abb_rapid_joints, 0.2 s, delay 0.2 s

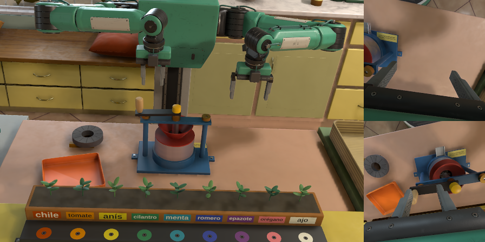R joints 109 31 -89 104 -72 96 -106, 528 -90 1077, 0 0 -100, 0 100 0, 50. L joints 104 54 -89 114 102 -97 62, 512 248 1026, 0 0 -100, 0 100 0, 110. Torso joints 563. Base. Camera 1823 -74 1791, -83 6 -56, 3 100 6
T_ROB_R: MoveAbsJ [108.9,30.9,-88.8,103.9,-71.9,96.5,-105.7], vmax, fine, tool0;
T_ROB_R: g_MoveTo 49.6;
T_ROB_L: MoveAbsJ [104.0,53.6,-89.3,114.3,102.5,-97.4,61.6], vmax, fine, tool0;
T_ROB_L: g_MoveTo 110.0;
Set_torso [563.4];
Set_base [0.0,0.0,0.0];

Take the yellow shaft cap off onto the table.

T_ROB_R: MoveAbsJ [106.2,19.2,-89.6,92.4,-75.0,94.7,-106.1], vmax, fine, tool0;
